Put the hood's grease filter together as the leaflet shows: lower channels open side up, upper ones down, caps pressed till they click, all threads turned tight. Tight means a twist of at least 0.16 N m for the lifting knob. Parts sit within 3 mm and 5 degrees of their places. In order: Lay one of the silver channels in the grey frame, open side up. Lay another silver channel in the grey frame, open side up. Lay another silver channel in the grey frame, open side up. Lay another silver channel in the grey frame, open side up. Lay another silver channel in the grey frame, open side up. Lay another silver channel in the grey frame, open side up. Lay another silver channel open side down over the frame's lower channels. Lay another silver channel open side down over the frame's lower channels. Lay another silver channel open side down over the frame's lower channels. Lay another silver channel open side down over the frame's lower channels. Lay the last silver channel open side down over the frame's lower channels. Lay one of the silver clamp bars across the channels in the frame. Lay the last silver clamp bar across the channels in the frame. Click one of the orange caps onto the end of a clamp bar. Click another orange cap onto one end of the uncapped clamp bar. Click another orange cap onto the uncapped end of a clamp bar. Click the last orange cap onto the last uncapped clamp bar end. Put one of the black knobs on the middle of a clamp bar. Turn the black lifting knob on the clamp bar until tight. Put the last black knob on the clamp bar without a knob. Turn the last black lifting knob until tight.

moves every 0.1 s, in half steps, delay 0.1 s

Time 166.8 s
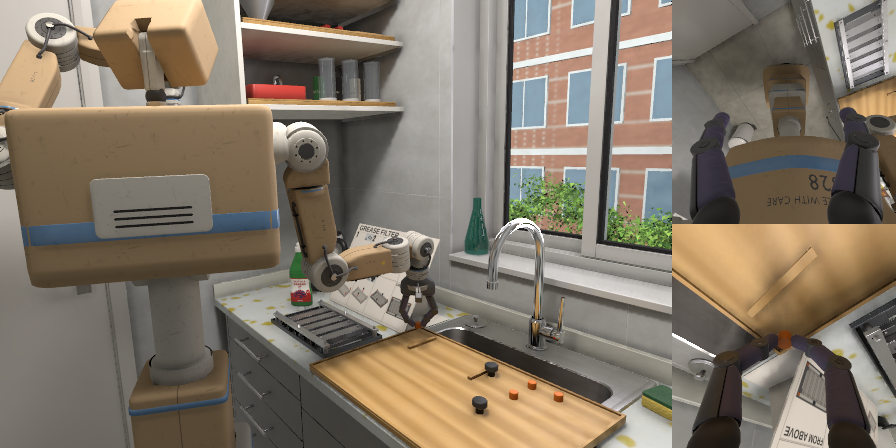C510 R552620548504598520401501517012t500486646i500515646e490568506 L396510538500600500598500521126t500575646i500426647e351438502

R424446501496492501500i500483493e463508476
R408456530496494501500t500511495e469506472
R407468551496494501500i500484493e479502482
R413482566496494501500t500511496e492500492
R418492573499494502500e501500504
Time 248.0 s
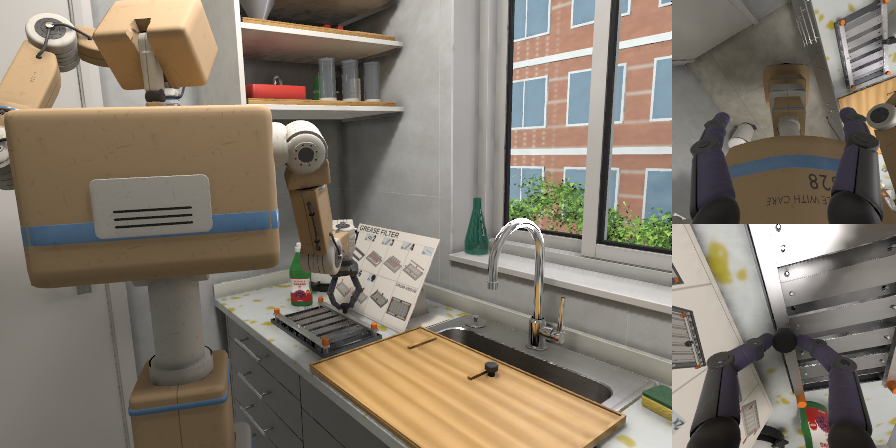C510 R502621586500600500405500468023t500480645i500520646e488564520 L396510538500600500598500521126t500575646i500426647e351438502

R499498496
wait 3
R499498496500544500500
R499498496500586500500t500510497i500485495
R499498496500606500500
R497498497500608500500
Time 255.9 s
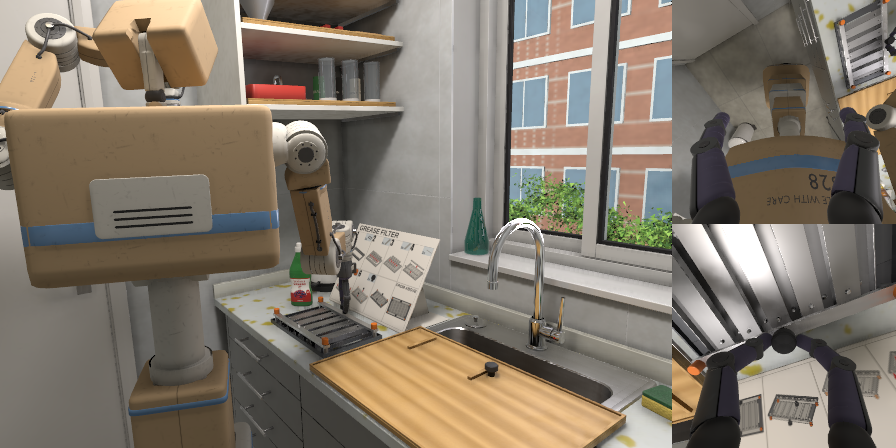C510 R502621586500600500494500600025t500479646i500520647e488564519 L396510538500600500598500521126t500575646i500426647e351438502

R498496499500614498500
R498496499500612500500
R499496496500610500500
R499496496500612498500
R498496499500614498500
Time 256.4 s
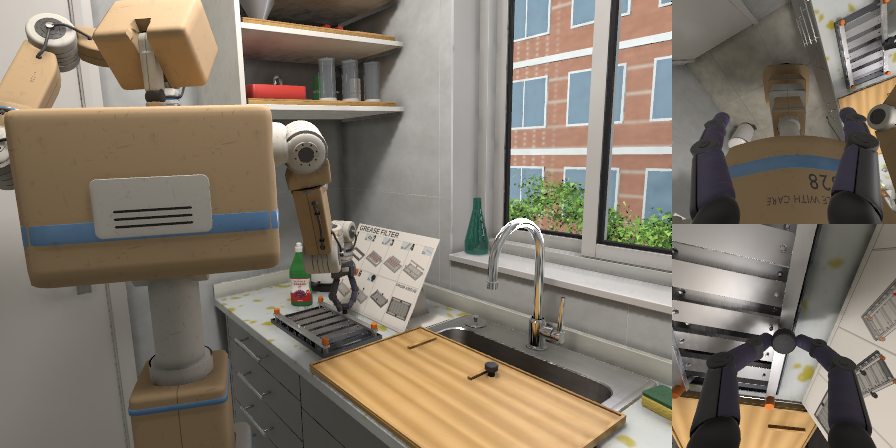C510 R502621586500600500580501560025t500479646i500520647e489564520 L396510538500600500598500521126t500575646i500426647e351438502

R498496499500612500500
R498494499500612500500
R499496496500614498500
R500496498500612498500
R500496498500612498500
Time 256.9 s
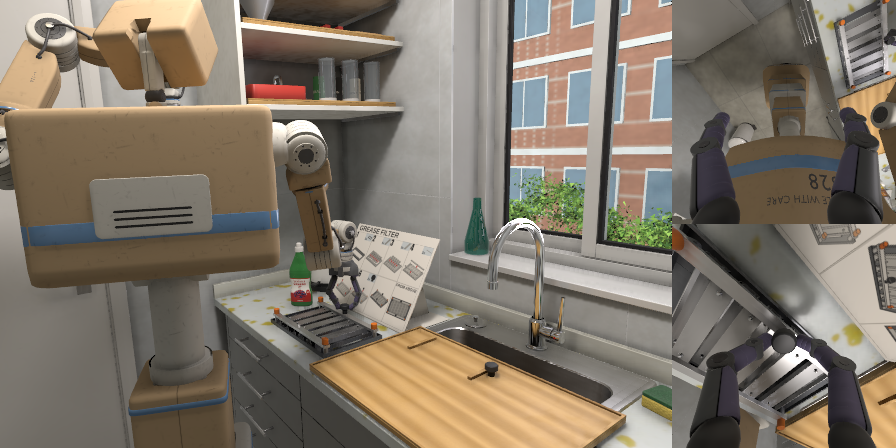C510 R502621586499600500593500464025t500479646i500520647e489562524 L396510538500600500598500521126t500575646i500426647e351438502

R497494497500612500500
R497496497500584500500t500503499i500495499
Rt500500499i500499500
R500496498500484498500t500498500i500502500
R499494496500432498500t500496500i500504500
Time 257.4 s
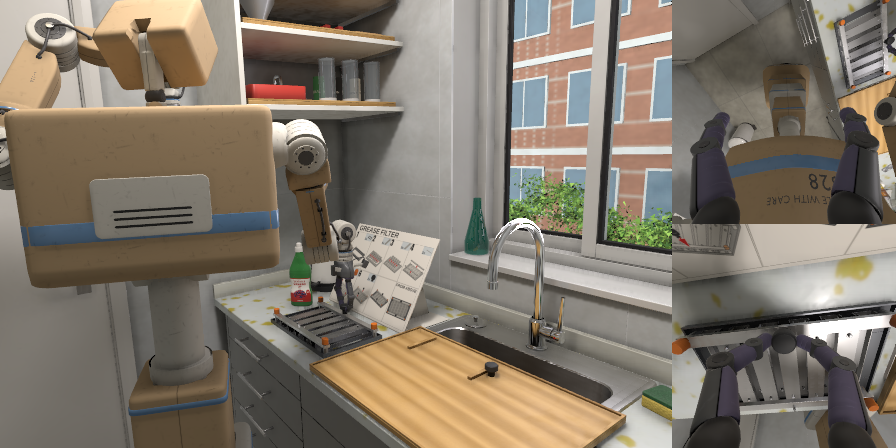C510 R502621586499600500541501409026t500479646i500521647e487559529 L396510538500600500598500521126t500575646i500426647e351438502

R499496496500400500500
R499496496500390500500
R497496497500388500500
R498496499500392500500
R498496499500392502500
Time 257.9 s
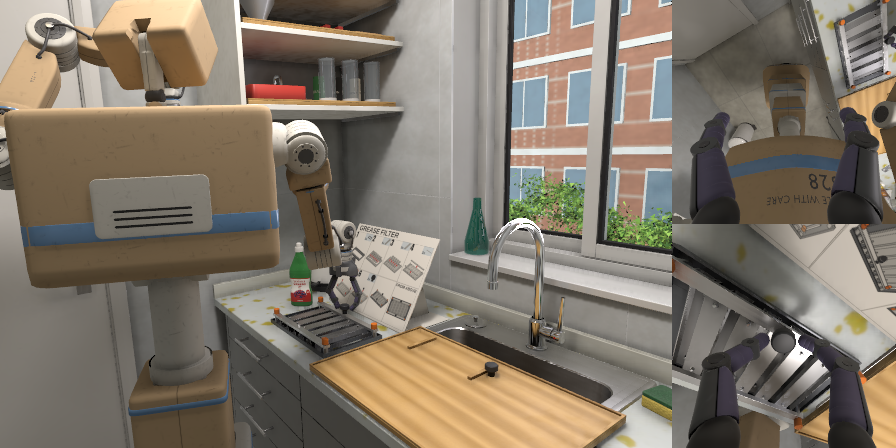C510 R502621586500600499594499466033t500475646i500525647e489562524 L396510538500600500598500521126t500575646i500426647e351438502

R500496498500392502500
R499496496502390501500
R499498496502390501500
R497496497500390500500
R498496499500390500500
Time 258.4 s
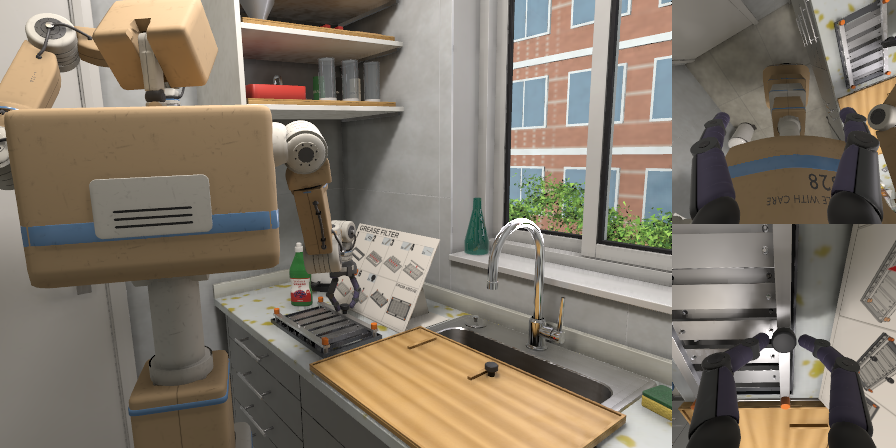C510 R502621586500600500580500559034t500475646i500525647e489564520 L396510538500600500598500521126t500575646i500426647e351438502

R500496498500390500500
R500496498500388502500
R499496496500388502500
R499496496500390500500
R499498496500392500500
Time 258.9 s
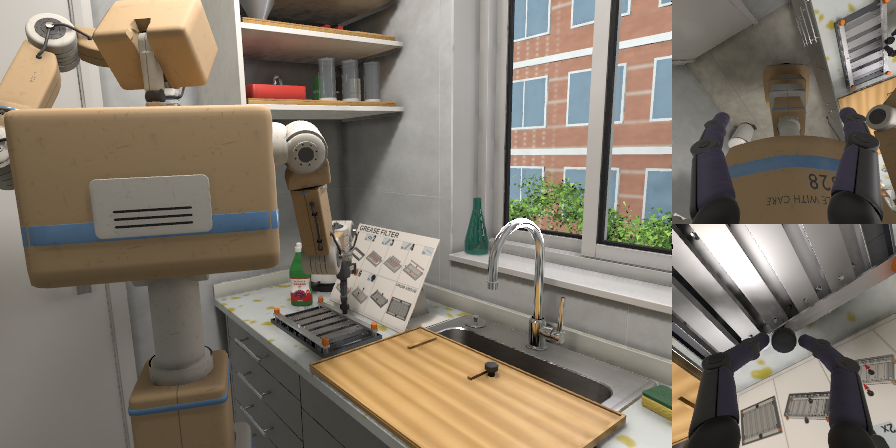C510 R502621586500600500494500600034t500475646i500525647e488564519 L396510538500600500598500521126t500575646i500426647e351438502

R498496499500390500500
R498496499500390502500
R498496499500390500500
R500496498500392500500
R500496498500390500500
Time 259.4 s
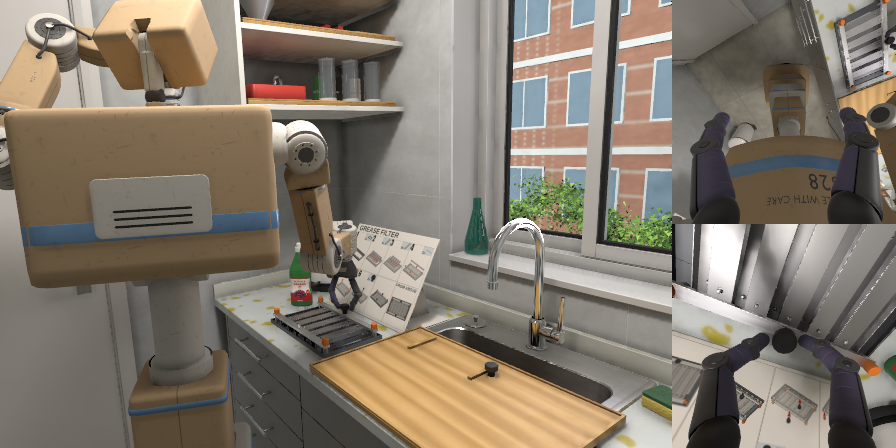C510 R501621586500600500413500550034t500475646i500525647e488564520 L396510538500600500598500521126t500575646i500426647e351438502

R499496496500390500500
R497496497500388500500
R500496498500390500500
R500496498500390500500
R500496498498410500500t500505500i500495500
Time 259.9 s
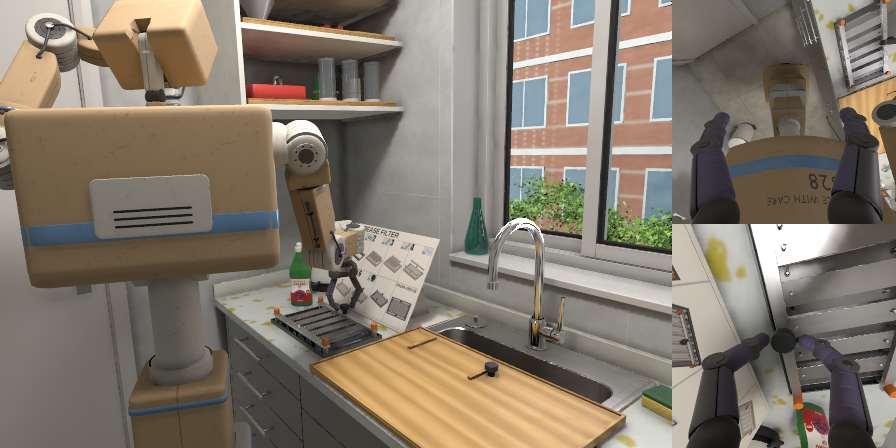C510 R502621586500600500410500456034t500475646i500525647e490562524 L396510538500600500598500521126t500575646i500426647e351438502

R497496497498450500500
R499496496500482502500t500502500i500498500
Rt500503499i500494498
R498496499500500500500t500507498i500488496
R498496499t500511496i500484494
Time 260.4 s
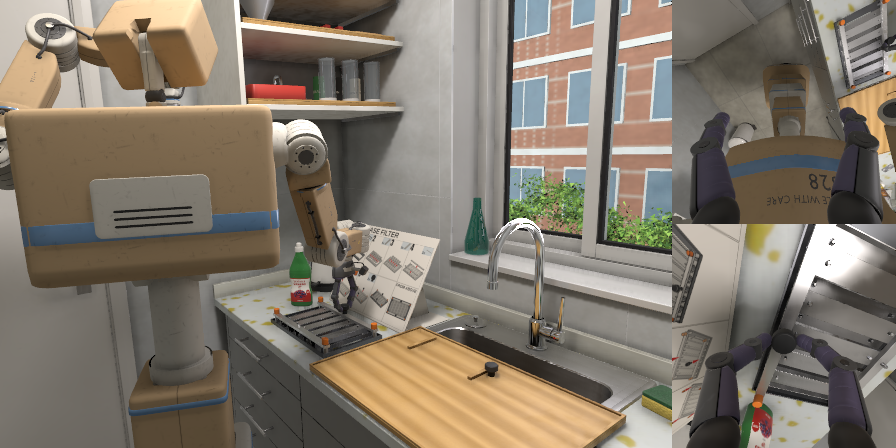C510 R502621586499600500437500422027t500478646i500522647e491560526 L396510538500600500598500521126t500575646i500426647e351438502

hold
Rt500510497i500484495
hold
Rt500510497
R497494497i500485495
Rt500509497i500486495
R497494497t500508497i500488496
